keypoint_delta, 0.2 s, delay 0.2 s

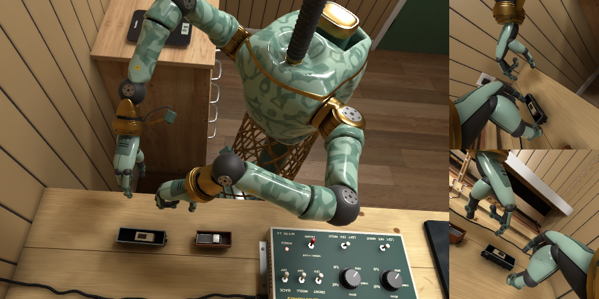R -149 623 263, 10 95 -31, -27 -27 -93, 32, tips 12 8 105, 12 69 105, 5 37 62. L -56 624 213, -1 99 -15, 100 0 -6, 35, tips 13 -7 105, 13 -72 106, 5 -37 62. Camera 760, 7 86 50, 100 -8 0

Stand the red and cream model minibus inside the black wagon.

done
